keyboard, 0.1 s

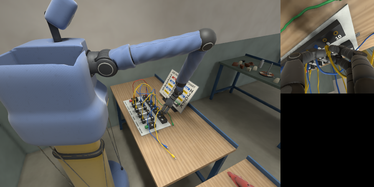R 183 901 992, -49 87 -3, -25 -17 -95, 2, tips 0 -15 159, 15 13 163, -15 7 159. Base. Camera 1847, -1 57 82, 100 2 0

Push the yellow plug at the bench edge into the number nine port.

> d1 f2 w1 k1 x2
